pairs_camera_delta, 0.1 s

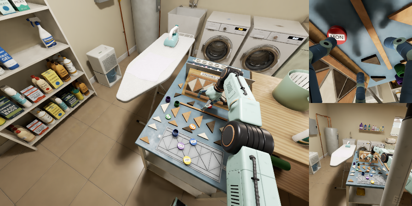R 336 -1 794, -16 53 83, -99 -6 -15, 93, tips 0 -55 147, 47 27 146, -47 27 146. Base. Camera 665, 0 -64 -77

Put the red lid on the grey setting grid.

position x=+0 y=+8 z=+10 rotation rx=+0.1 ry=+0.0 rz=+0.0 grip=+1 thumb thumb_x=+0 thumb_y=+0 thumb_z=+0 index index_x=+0 index_y=+0 index_z=+0 middle middle_x=+0 middle_y=+0 middle_z=+0 | base forward=+0 left=+0 turn_left=+0.0
